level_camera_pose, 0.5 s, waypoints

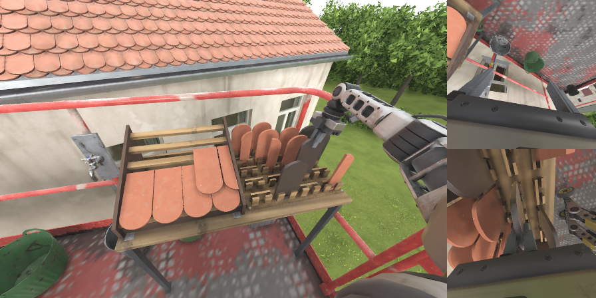R 376 361 513, -20 98 -4, 20 0 -98, 10. L -512 190 69, -33 93 18, -74 -14 -66, 110. Base. Head -21 37. Camera 592, 0 61 80, 100 0 0
R594590378480598496520500402010 L372548267467593518426486434110 B500500500 E500500

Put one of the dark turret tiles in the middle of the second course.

R572566372479597507520512403000
